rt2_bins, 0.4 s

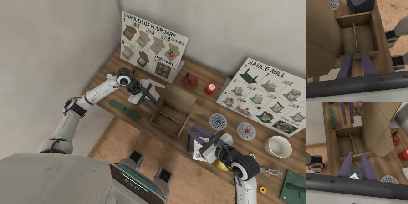R 423 -110 937, 26 66 -70, 93 -37 0, 26. L 447 113 886, 0 -55 -83, -100 0 0, 26. Base. Camera 267 -30 1624, 25 22 -94, 50 -86 -6

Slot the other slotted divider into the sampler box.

0 128 128 128 128 128 128 203 137 200 130 116 127 129 204 128 128 128
